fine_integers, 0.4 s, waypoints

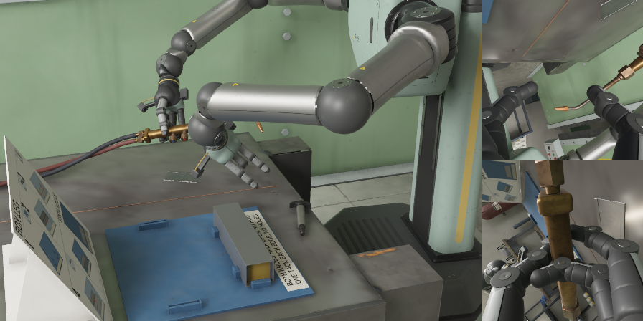R 616 -137 573, 10 86 -50, -42 -42 -81, 0, tips 0 -16 147, 23 13 146, 0 -19 106, -23 16 147. L 485 89 602, -29 -74 -60, 67 -61 42, 56, tips 0 37 145, 23 -102 130, 0 -36 146, -23 -99 132. Base. Camera 697 1677 1330, -14 -90 -42, -99 16 -1
61608,-13669,57313,-20380,5106,1514,0,0,-1576,14714,2303,1317,14618,0,-1947,10628,-2303,1607,14728,48492,8905,60244,22127,7318,-7416,5555,0,3724,14470,2303,-10165,12955,0,-3602,14642,-2303,-9925,13217,0,0,0

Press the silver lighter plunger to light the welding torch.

61884,-12726,57026,-23519,5574,384,0,0,534,13827,2303,246,14207,0,-2666,10523,-2303,201,14087,41766,14021,58271,26022,5952,-5083,5728,0,3850,14443,2303,-10207,12913,0,-3664,14628,-2303,-10345,12906,0,0,1
